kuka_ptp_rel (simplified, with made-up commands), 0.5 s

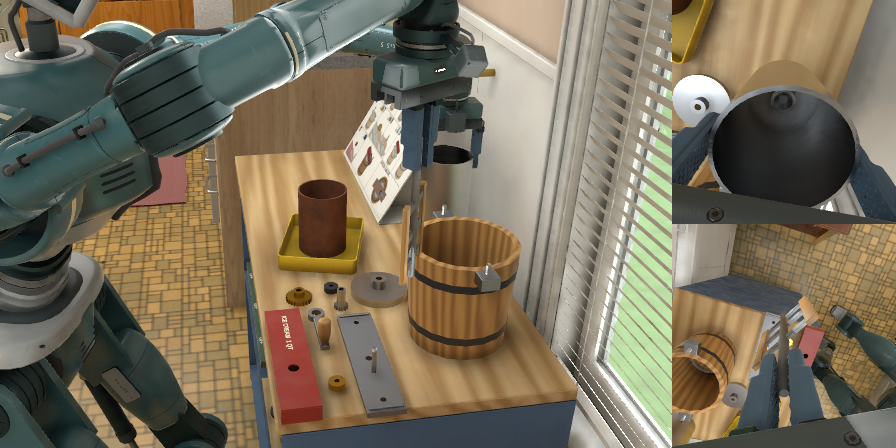R joints 121 22 -99 65 -65 106 -91, 523 -144 457, 0 0 -100, -71 -71 0, 9. L joints 101 41 -110 54 -76 84 -64, 591 387 230, 0 0 -100, 96 27 0, 99. Torso joints 411. Base. Camera 501 -949 786, -8 88 -46, 100 9 1

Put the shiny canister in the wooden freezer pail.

R: PTP_REL {A1 -0.05, A2 -0.02, A3 -0.02, A4 -0.10, A5 -0.02, A6 0.00, A7 -0.08}
R: GRIP(0.0)
L: PTP_REL {A1 8.59, A2 -7.56, A3 0.20, A4 -2.79, A5 3.77, A6 8.99, A7 5.09}
L: GRIP(89.2)
